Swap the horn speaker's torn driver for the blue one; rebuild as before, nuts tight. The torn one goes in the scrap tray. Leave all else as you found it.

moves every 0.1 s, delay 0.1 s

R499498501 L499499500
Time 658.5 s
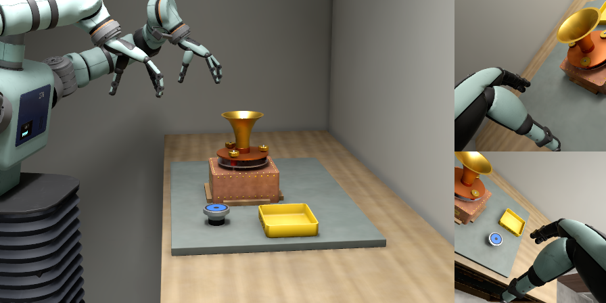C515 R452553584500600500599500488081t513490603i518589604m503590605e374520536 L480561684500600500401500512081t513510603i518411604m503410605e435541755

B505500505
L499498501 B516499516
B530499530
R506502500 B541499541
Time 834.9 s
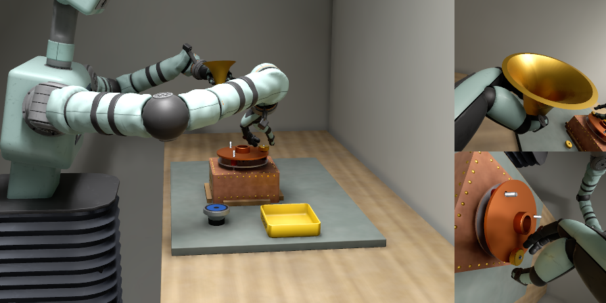C515 R521594639535588533422509562034t513516604i520563605m505563605e473558568 L493571743509531405400501490028t513481604i520442605m505440605e397585791

R503504504478502525500
R502502503482501520500
R500500501487504514500
R499500499493519508500
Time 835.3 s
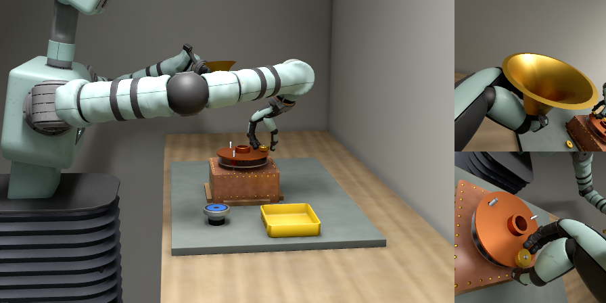C515 R522596640504600504422501563034t513516604i520563605m505563605e479553589 L493572744509531405400500490028t513481604i520442605m505440605e397585791

R498500498498535503500
R498499497500542500500
R498498498501544499500
R498498500501544499500
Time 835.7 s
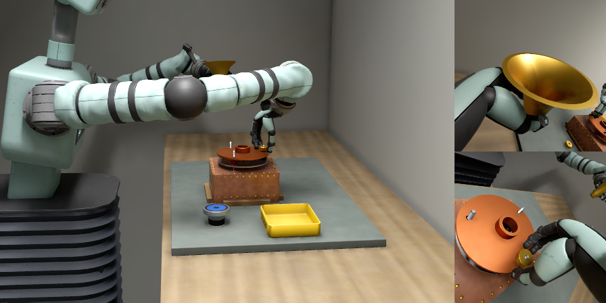C515 R521596640500600499463501593034t513516604i520563605m505563605e475557573 L493571744509531405400501490028t513481604i520442605m505440605e397585791

R498498500501543499500
R499499500501543499500
R499498500502541500500t500502500i500498500m500497500
R498498499502525500500t500504500i500496500m500495500e494492492
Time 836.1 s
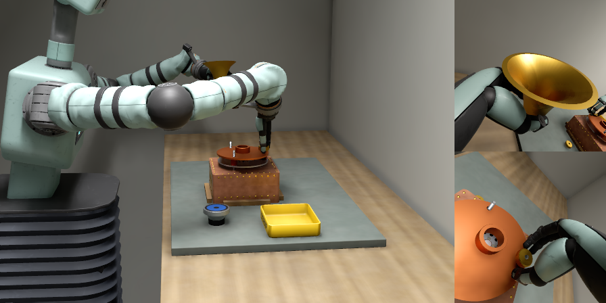C515 R521597640500600499528501596034t513516604i520563605m505562605e469556561 L493571744509531405400500490028t513481604i520442605m505440605e397586791

Rt500504500m500495500
R499498499500500500500t500504500i500496500m500495500
R499499499500495500500t500504500i500496500m500496500
R499499499500476500500t500504500i500496500
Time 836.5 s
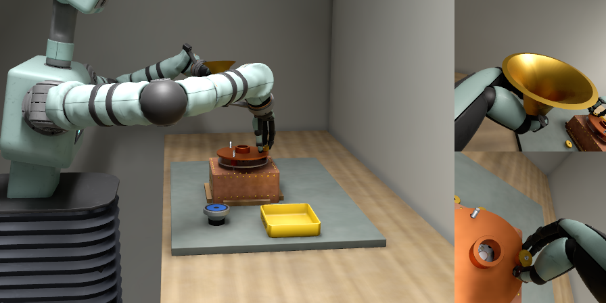C515 R521596640500600500540500592024t513521604i520558605m505557605e468554561 L493571744509531405400500490028t513481604i520442605m505440605e397585791

R499499499499456501500t500502499i500499500
R499499499500446501500t500508498i500497499m500496498
R499499499501443500500t501515496i499493498m500492497
R499499499501442499500t501518494i499491497m500491496
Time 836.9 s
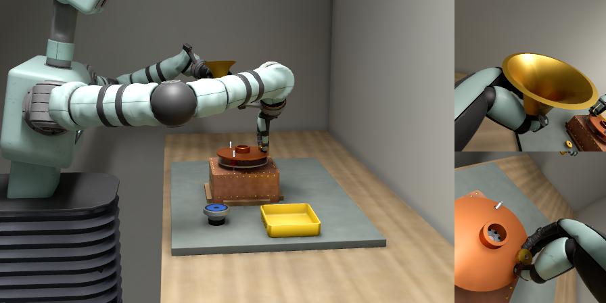C515 R522597640499600499475500597020t513524604i520557605m505555605e475556575 L493572744509531405400500490028t513481604i520442605m505440605e397585791

R498499499500443499500i499490497m500490496
R497498499499449500500i499489497
R497498498499455500500
R497498498500462499500t502517495i498490498 Lt500487497m500506498
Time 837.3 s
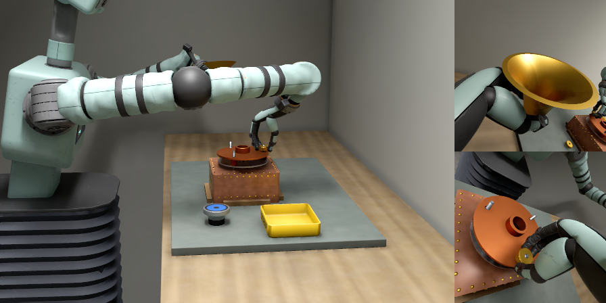C515 R522597640499600500412499548018t513525604i521556605m505554605e479551602 L493572744509531405400500490028t513481604i520442605m505440605e397585791

R497497498500473499500t501513497i498493499m500493498
R497498497500481500500t501511497
R496499498500484500500t501512496i499492497e495504528
R495499498500485499500t501513496i499491497m500491497e496497522
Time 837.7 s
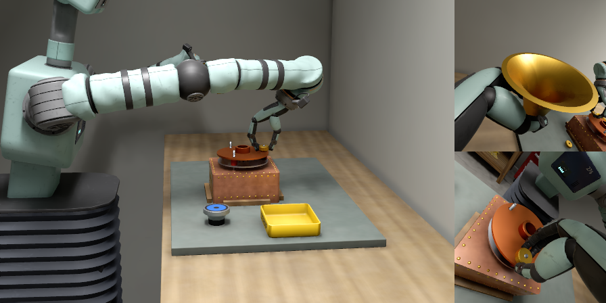C515 R522596640499600500401499512019t513525604i520557606m505555605e477552618 L493571744509531405400500490028t512481604i520442605m505440605e397585791

R496498497500491499500t500512496m500492497e496497512
Rt499511497i499492498m500494498
Rt500513496i499491498m500493497
Rt500515495i498490497m500492496
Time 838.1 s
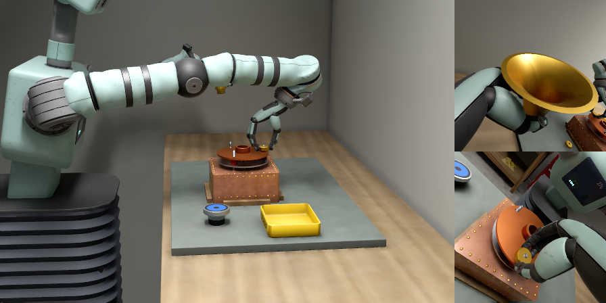C515 R522596641500600500400500501019t514525604i520557605m505554605e476551621 L493571744509531405400500490028t512481604i520442605m505440605e397585791

Rt500517494i498489497m500491496
hold
hold
R494499495499479499500 Lt503487497
R494498494499459499500
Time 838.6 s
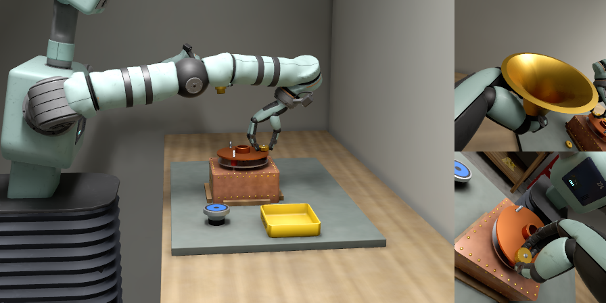C515 R521596641501600500401501488018t513525604i520556605m505554605e476549622 L493571744509531405400500490028t512481604i520442605m505440605e397585791

R496498494499453501500e494489510
R497498495499452501500e496483500
R497498495500452500500e496473492
R497498495500452499500e495470486
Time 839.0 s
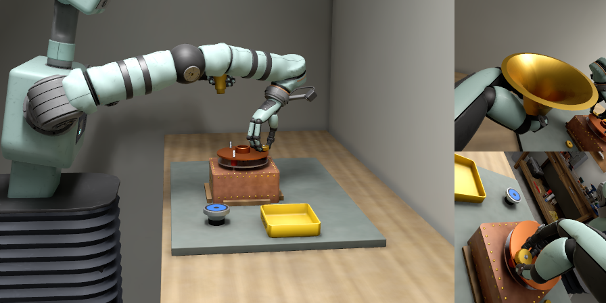C515 R521596640499600500434499425018t511524604i520555605m505554605e473539622 L493572744509531405400500490028t513481604i520442605m505440605e397585791

R498498496500452499500
R498498497500452500500t504520494i499493498m500493497
R499498497500452500500
R499498497500452500500
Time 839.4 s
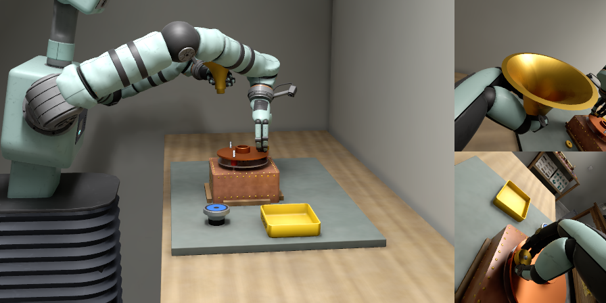C515 R521596640500600499501499400018t512523604i520555605m505553605e471527614 L493572744509531405400500490028t513482604i520442605m505440605e397585791

R499498497501452500500
R499498498501452500500t502518495m500494498
R499498498501452500500t501517495i499493498m500495498
R499498498501452500500t501516495
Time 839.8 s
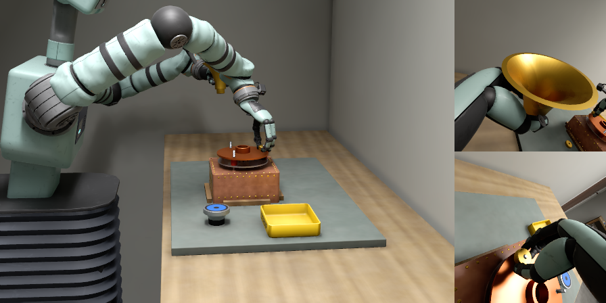C515 R520596640500600499568499427018t514524604i520556605m505553605e468520599 L493571744509531405400500490028t513482604i520442605m505440605e397585791

R499498498501452500500t500514496i499493498
R499498499500452500500t500513496m500496498
R498498499501452500500m500495498
R498498499501452501500t500514496
